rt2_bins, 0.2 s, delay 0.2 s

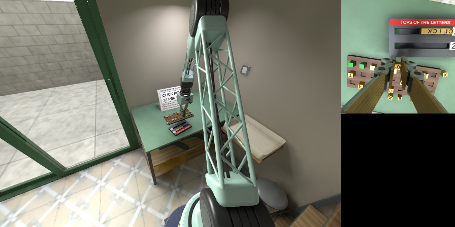R 741 -319 84, 0 0 -100, 0 100 0, 13. Base. Camera 56 171 804, 68 -35 -64, -46 -89 0

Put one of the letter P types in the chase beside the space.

0 117 132 128 128 128 189 255 128 128 128
